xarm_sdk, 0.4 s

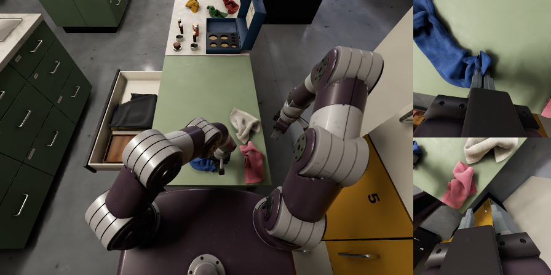R 433 -316 329, 0 0 -100, 77 -64 0, 41. L 369 -41 145, 5 19 -98, -19 -96 -19, 7. Base. Head 0 60. Camera 8 -2 1029, 50 0 -87, 0 -100 0
right.set_servo_cartesian([433.3, -316.4, 328.7, 179.8, -0.1, 50.2])
right.set_gripper_position(368)
left.set_servo_cartesian([368.5, -41.5, 145.4, -168.8, -0.6, -11.6])
left.set_gripper_position(66)
base.move(0.0, 0.0, 0.0)
head.move(0.0, 60.1)

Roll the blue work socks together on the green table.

right.set_servo_cartesian([433.8, -316.2, 328.6, 179.8, 0.0, 50.2])
left.set_servo_cartesian([370.3, -30.9, 163.1, -177.3, -0.7, -15.3])
left.set_gripper_position(42)
base.move(0.1, 0.0, 0.0)
